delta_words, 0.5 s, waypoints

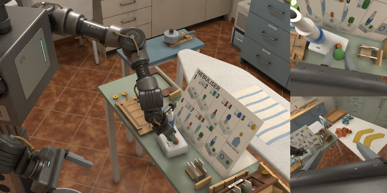R -161 742 532, 83 56 0, -2 2 -100, 110. L 103 1099 1035, 38 89 23, 50 0 -86, 33. Camera 1213, -1 65 76, 100 1 0

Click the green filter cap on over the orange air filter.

R right 0 tipaway 0 L right 20 down 7 away 11 close 32
